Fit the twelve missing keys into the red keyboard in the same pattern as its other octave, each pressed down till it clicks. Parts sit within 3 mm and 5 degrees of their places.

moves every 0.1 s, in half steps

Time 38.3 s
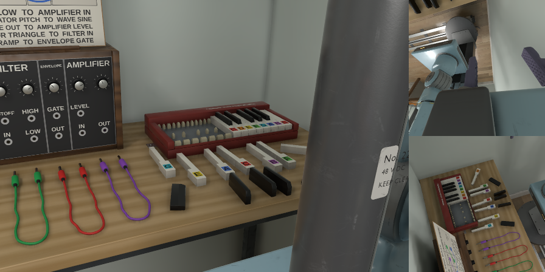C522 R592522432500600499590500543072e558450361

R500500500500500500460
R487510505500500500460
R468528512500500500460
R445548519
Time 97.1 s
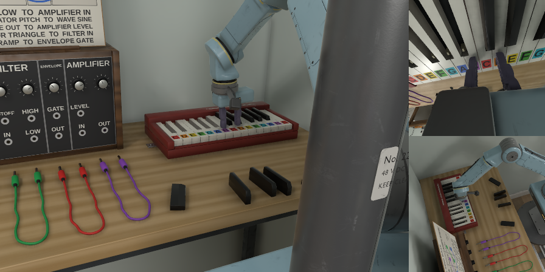C522 R517593496508600504589491544031e544495435

R500520500
R500524500
hold
hold
R500494498500500500491
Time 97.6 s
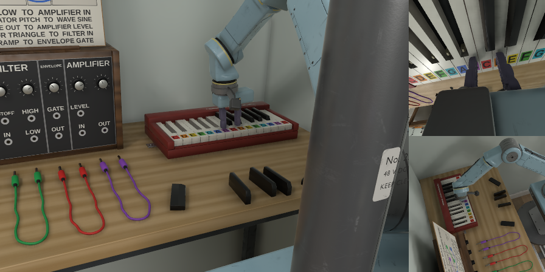C522 R517593496508600504589491544031e543495435

R502468489
R502458448500502500500e516448465
R504468404499504502500e520430448
R506488381497506505500
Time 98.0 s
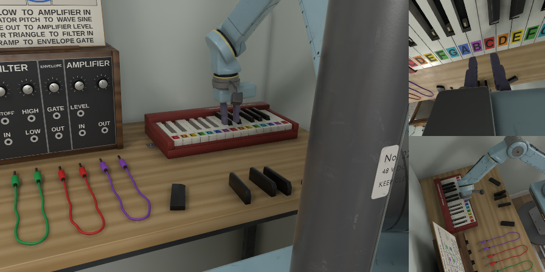C522 R518587485507600503590492543022e546485428

R505496377497506505500
R505500375497506505500
R505500375497506505500
R505500375497506505500
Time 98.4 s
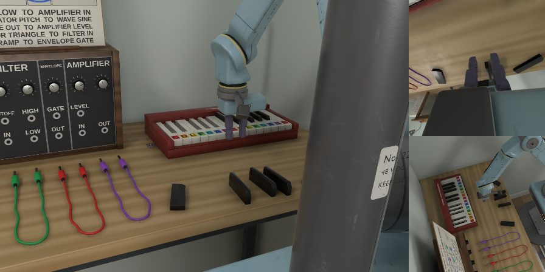C522 R519586459504600501592496539022e547472415

R505500375497506505500
R505504377497504505500
R506510388497504503500
R504528423
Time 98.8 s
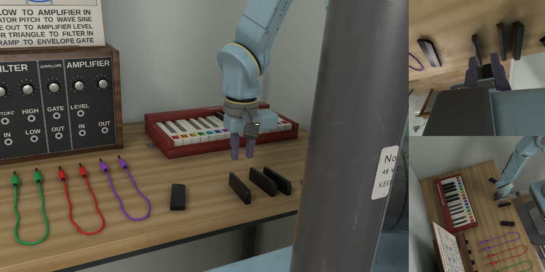C522 R520587432501600500594500535022e546464403

R502542465
R500532492
hold
hold
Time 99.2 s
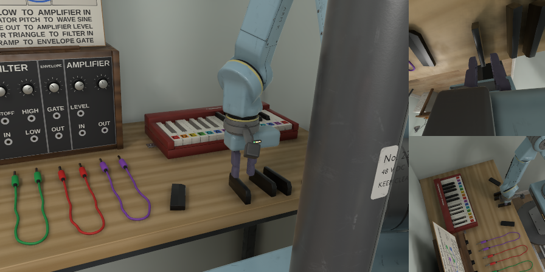C522 R521593428500600499594500535022e542466405

hold
hold
hold
hold
R498510499
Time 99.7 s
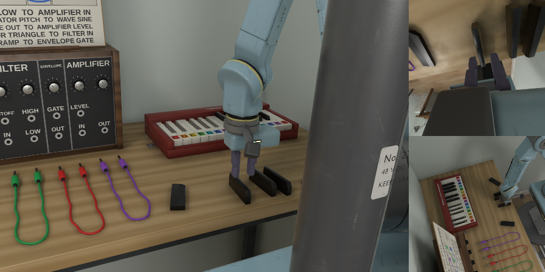C522 R521593428500600499594500535022e542466405

R498518499
R500524500
R504524501
R502516500
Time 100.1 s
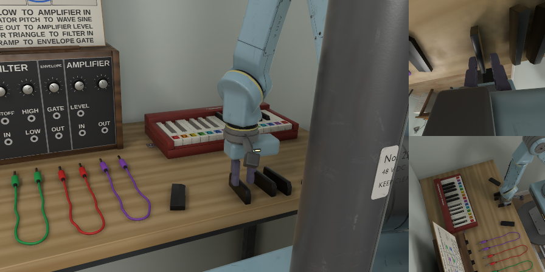C522 R521598428501600499594500535022e539469409

hold
hold
hold
R500500500500500500478
hold
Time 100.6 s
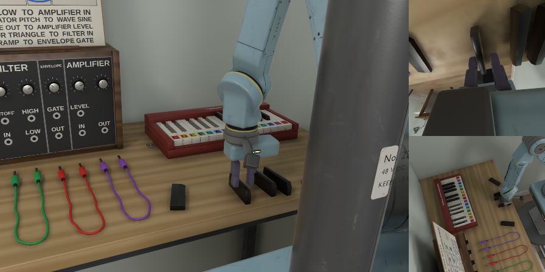C522 R521598428501600499594500535022e538469409

hold
hold
hold
hold
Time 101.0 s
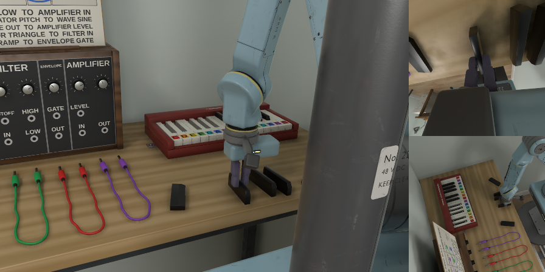C522 R521598428501600499594500535010e538469409

R500496502
R499474504
R493452512e541476472
R477438534500498502500
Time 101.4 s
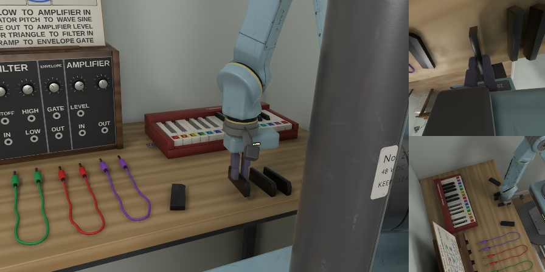C522 R520593429501600499594500535010e542466406

R459440561
R447456581500496500500
R442472590500494500500
R438488593
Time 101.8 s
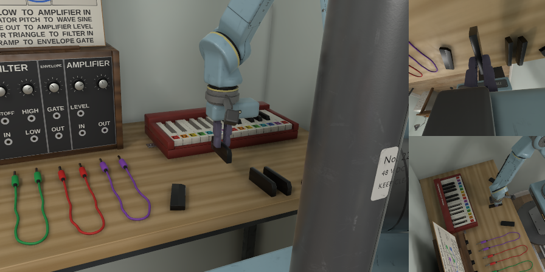C522 R510583445500600499592500538010e544468408

R439494595500496500500
R437498597500494500500
R439500595500494502500
R440502593502494501500
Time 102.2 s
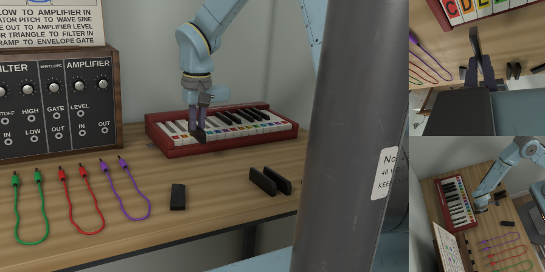C522 R496582466500600499591500542010e538478420

R441502595
R438502593502496500500e461570553
R442504590
R455510570
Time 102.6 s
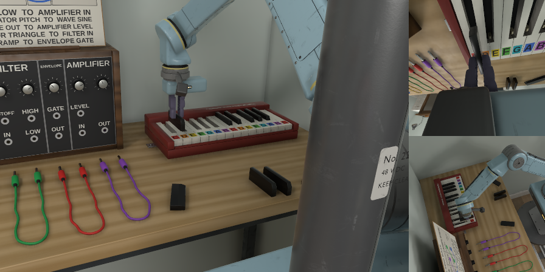C522 R483582486501600499590500544010e530493431

R470510546
R485506524
hold
R500500500500498500500
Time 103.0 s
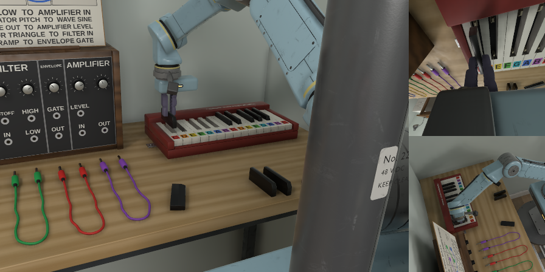C522 R479584492500600500590500544010e525499434

hold
hold
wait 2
R499506506500502500500
R500512508
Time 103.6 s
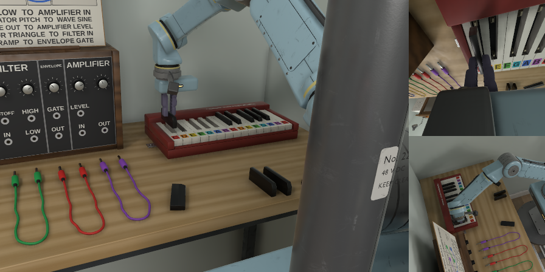C522 R479584493500600500590500544010e525500435

R499516506
R499516502
R499516502
R500516500
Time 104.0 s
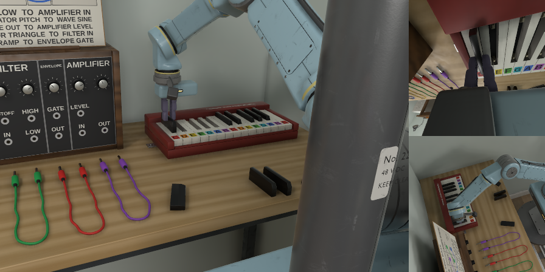C522 R479588494500600500590500544010e525503436

R500516500
R500520500
R500520502
R500518502
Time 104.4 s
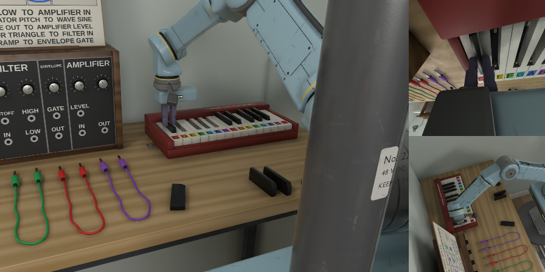C522 R479592493500600499590500544010e524504437

R500516502
R500518502
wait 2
R500510502
R500502502
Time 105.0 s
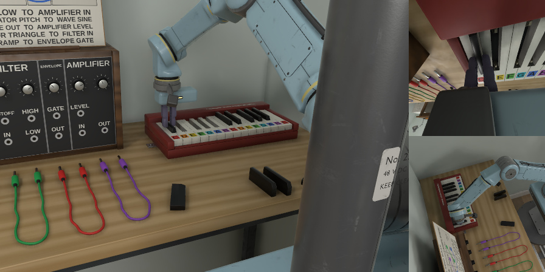C522 R479592493501600500590500544009e524504437

R500500502
hold
hold
R500500502500500500510
R500500502500500500508
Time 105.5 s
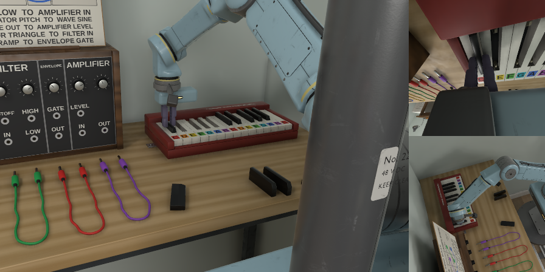C522 R479592493501600499590500544012e524504437

hold
hold
R502484500
R505456497
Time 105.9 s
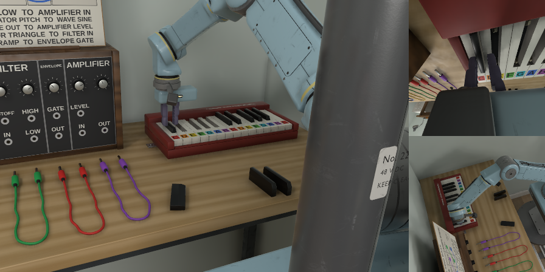C522 R479590493501600499590500544018e524504436

R523438478
R551444447
R572462423e566410451
R583482410500498500500
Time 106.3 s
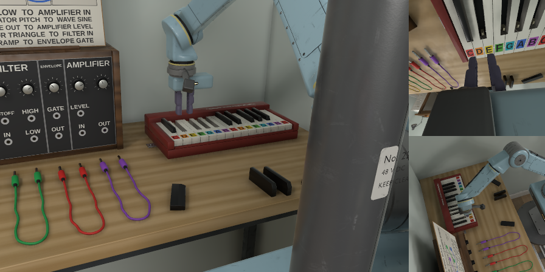C522 R491579481500600500590500544018e533489429

R587496407
R585502408500498500500
R587502407
R587500409498498500500
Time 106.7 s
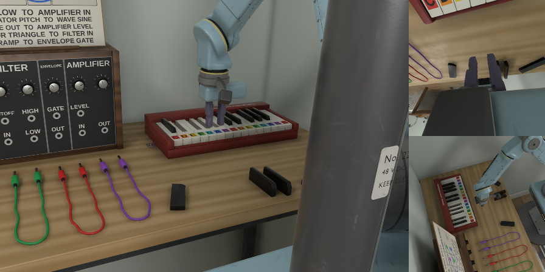C522 R509579461500600500589500545018e545474416

R585500410
R585502408500498498500
R580516413500498498500
R574540423e528488479
